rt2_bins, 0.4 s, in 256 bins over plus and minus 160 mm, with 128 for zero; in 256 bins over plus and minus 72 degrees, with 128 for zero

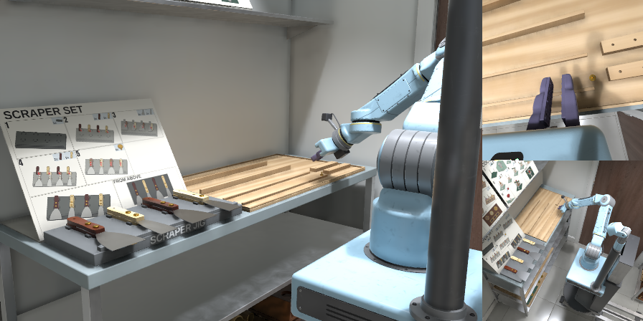R 512 -410 78, 79 -1 -61, -2 -100 -1, 13. Base. Camera -248 843 363, 64 -74 -20, -76 -65 0

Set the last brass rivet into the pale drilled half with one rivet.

0 124 88 108 128 128 130 208 128 128 128
